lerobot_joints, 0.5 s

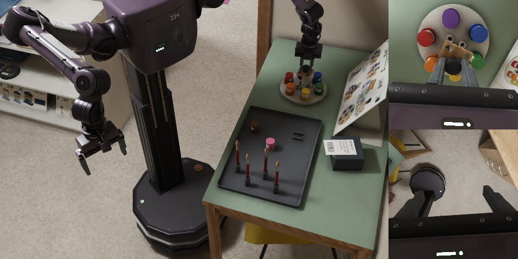R joints -11 132 8 105 -71 38 119, 424 -419 429, 0 0 -100, 0 -100 0, 110. L joints 24 103 -70 93 -45 9 -142, 254 599 131, -1 0 -100, 75 66 0, 28. Torso joints 914. Base. Camera 1310 -626 1447, -59 35 -73, 57 82 -8
{"right_j1.pos": -11.0, "right_j2.pos": 131.9, "right_j3.pos": 7.9, "right_j4.pos": 105.2, "right_j5.pos": -71.1, "right_j6.pos": 37.6, "right_j7.pos": 118.9, "right_grip.pos": 100, "left_j1.pos": 24.4, "left_j2.pos": 102.8, "left_j3.pos": -69.9, "left_j4.pos": 93.1, "left_j5.pos": -44.9, "left_j6.pos": 9.2, "left_j7.pos": -142.0, "left_grip.pos": 26, "t1.pos": 913.7, "forward.pos": 0.0, "left.pos": 0.0, "turn_left.pos": 0.0}

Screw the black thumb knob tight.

{"right_j1.pos": -11.0, "right_j2.pos": 131.9, "right_j3.pos": 8.0, "right_j4.pos": 105.2, "right_j5.pos": -71.1, "right_j6.pos": 37.6, "right_j7.pos": 118.9, "right_grip.pos": 100, "left_j1.pos": 26.5, "left_j2.pos": 102.5, "left_j3.pos": -71.6, "left_j4.pos": 92.9, "left_j5.pos": -45.4, "left_j6.pos": 8.8, "left_j7.pos": -158.1, "left_grip.pos": 39, "t1.pos": 913.9, "forward.pos": 0.0, "left.pos": -0.1, "turn_left.pos": 0.0}
